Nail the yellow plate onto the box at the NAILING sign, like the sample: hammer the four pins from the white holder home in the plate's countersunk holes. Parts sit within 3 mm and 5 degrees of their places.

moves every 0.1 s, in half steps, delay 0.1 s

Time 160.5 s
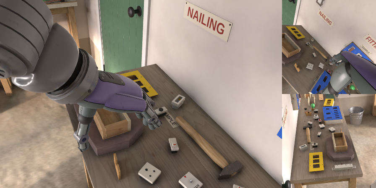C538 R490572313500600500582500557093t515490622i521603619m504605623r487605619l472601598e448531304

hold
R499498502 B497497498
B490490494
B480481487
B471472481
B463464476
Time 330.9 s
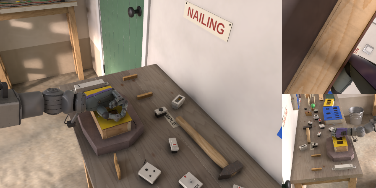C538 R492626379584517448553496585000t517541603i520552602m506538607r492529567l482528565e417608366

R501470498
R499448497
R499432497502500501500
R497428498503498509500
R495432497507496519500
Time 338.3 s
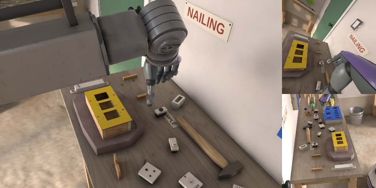C538 R510587363500600500518500598058t515495622i515600620m506536587r491532578l481532571e485540327

R496540488500462500500t500510496i500490498
R496538488500462500500t500511489i500489491
R497526491500474500500t500510487i500489486
Rt501509489i501490486
Rt501509492i501490491
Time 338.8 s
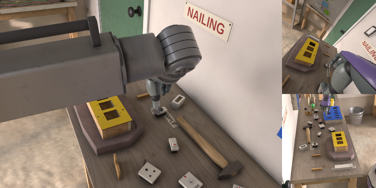C538 R509596361500600500490500600032t516512611i515582611m506536587r491532578l481532571e491547326

Rt501509495i501490496
Rt501510497i501491499
Rt501510498i501491499
Rt501511499i502490499
Ri501495499
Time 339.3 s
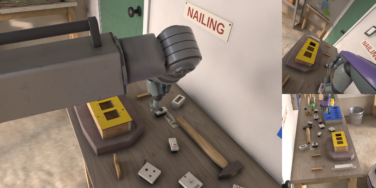C538 R509596361500600500491500600011t517526604i518568605m506536587r491532578l481532571e492548326

Rt500506500i501495500
Ri500499500
Rt500498498i501494497m500499498r500499498l501500499
Rt500496500i500498500m500500499r500499500l501500500
Rt500499500i500499500
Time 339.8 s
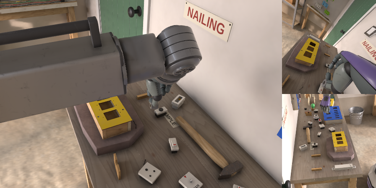C538 R509596361500600500491500600000t518533603i519560603m506536586r491531577l482532570e492548326

Rt500503501m500501501r500500501
R499506497500498500500t500504500m500500501
R498518496500494500500t501505497i501494497m500499499r500500498l501500499
R497542493500490500500t500501500i499500500m500500501r500500499l500501500
R495568489500484500500i500501501
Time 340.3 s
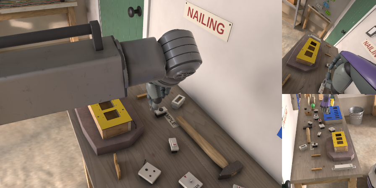C538 R509598361500600500488500599000t518536603i519558603m506536586r492531578l482532570e492549326

R494592487502480501500t499499501m500501501
R494604484502476501500
R494610484500474500500
R494610484501474498500
R494604487501474498500
